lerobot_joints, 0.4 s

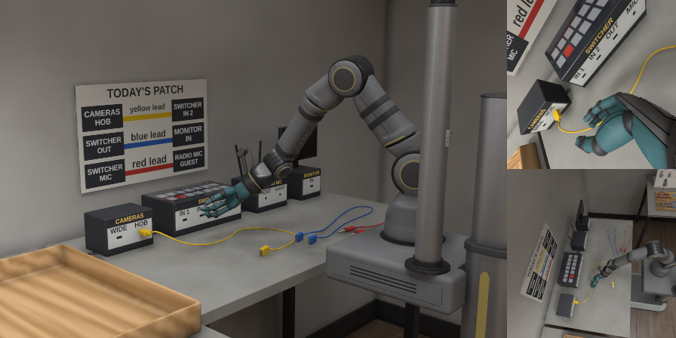R joints -25 29 -15 116 113 32 -1, 538 211 114, 31 93 -19, 52 -33 -79, 23, tips 12 22 104, 20 57 105, 5 57 105. Torso joints 524. Base. Camera -601 1242 522, 67 -71 -20, -73 -69 0
{"j1.pos": -24.9, "j2.pos": 29.4, "j3.pos": -14.9, "j4.pos": 116.0, "j5.pos": 112.5, "j6.pos": 32.4, "j7.pos": -0.7, "grip.pos": 29, "thumb_x.pos": 12.5, "thumb_y.pos": 21.6, "thumb_z.pos": 104.4, "index_x.pos": 20.0, "index_y.pos": 57.1, "index_z.pos": 105.2, "middle_x.pos": 5.4, "middle_y.pos": 57.4, "middle_z.pos": 105.3, "t1.pos": 524.3, "forward.pos": 0.0, "left.pos": 0.0, "turn_left.pos": 0.0}

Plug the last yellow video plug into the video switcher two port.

{"j1.pos": -24.1, "j2.pos": 22.4, "j3.pos": -21.6, "j4.pos": 125.7, "j5.pos": 107.9, "j6.pos": 40.6, "j7.pos": -35.7, "grip.pos": 28, "thumb_x.pos": 12.4, "thumb_y.pos": 22.0, "thumb_z.pos": 104.4, "index_x.pos": 19.9, "index_y.pos": 57.1, "index_z.pos": 105.1, "middle_x.pos": 5.5, "middle_y.pos": 57.5, "middle_z.pos": 105.3, "t1.pos": 524.2, "forward.pos": -0.1, "left.pos": 0.0, "turn_left.pos": 0.0}
